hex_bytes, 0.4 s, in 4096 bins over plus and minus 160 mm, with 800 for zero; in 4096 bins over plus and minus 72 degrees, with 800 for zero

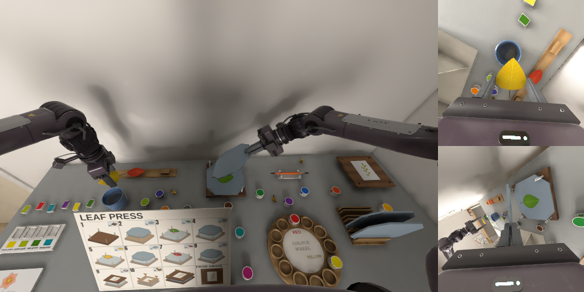R 117 505 432, -78 62 -2, 60 75 -28, 4. L -409 548 344, 0 100 0, -45 0 89, 65. Base. Camera 711, 0 74 68, 100 0 0

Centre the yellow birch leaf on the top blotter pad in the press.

88EA1E9D39A97AF661FFF7FC8038018008008006A6800800800
